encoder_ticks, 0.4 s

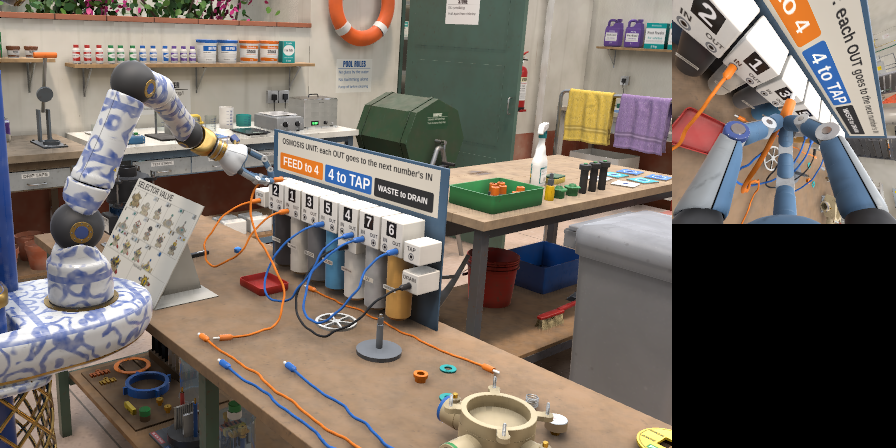R joints 11 20 44 110 86 -49 -10, 632 110 328, 82 -27 -50, -3 -90 44, 2, tips 0 -9 146, 5 3 145, -8 7 147. Torso joints 516. Base. Camera -475 -1553 741, 61 75 -26, 78 -62 4
2172,2271,2547,3305,3032,1487,1937,2,0,-9,146,5,3,145,-8,7,147,516,0,0,2048

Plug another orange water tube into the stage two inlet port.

2026,2427,2537,3246,2922,1397,2021,0,0,-4,144,3,1,143,-2,2,143,516,0,0,2048
